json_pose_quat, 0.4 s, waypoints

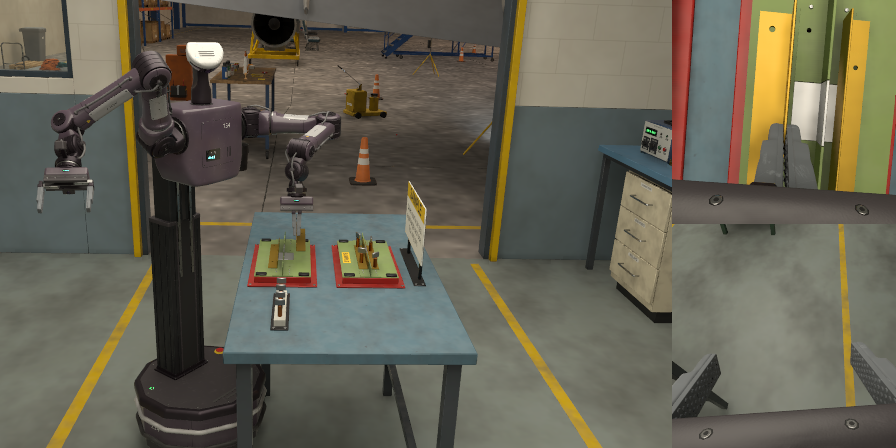R 227 -673 315, 59 -54 -60, -67 -74 1, 110. L 458 32 110, 22 -26 -94, -79 -62 -1, 2. Base. Camera 1780 -1650 853, -54 78 -31, 82 58 3
{"right": {"position": [0.227, -0.673, 0.315], "rotation": [0.166, 0.836, -0.317, 0.417], "gripper": 0.110}, "left": {"position": [0.458, 0.032, 0.110], "rotation": [0.069, 0.885, -0.433, 0.157], "gripper": 0.002}, "base": [0.000, 0.000, 0.000]}

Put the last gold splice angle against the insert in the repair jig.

{"right": {"rotation": [0.166, 0.835, -0.316, 0.418]}, "left": {"position": [0.454, 0.000, 0.090], "rotation": [0.074, 0.885, -0.432, 0.156], "gripper": 0.000}}
